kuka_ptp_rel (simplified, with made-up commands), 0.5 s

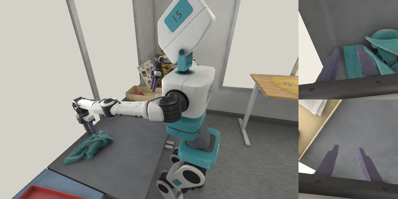R joints 95 66 -78 124 -83 88 -164, 408 -230 201, 19 17 -97, -68 73 0, 50. L joints 81 12 -85 17 85 -86 -82, 634 279 18, -7 -1 -100, -100 -5 7, 43. Torso joints 323. Base. Camera -137 683 676, 48 -74 -47, -86 -51 -6

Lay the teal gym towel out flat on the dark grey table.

R: PTP_REL {A1 -0.07, A2 0.05, A3 -0.02, A4 -0.16, A5 0.01, A6 -0.05, A7 -0.21}
L: PTP_REL {A1 -0.52, A2 -0.28, A3 0.30, A4 -0.30, A5 -0.10, A6 -2.29, A7 -0.18}
L: GRIP(0.0)
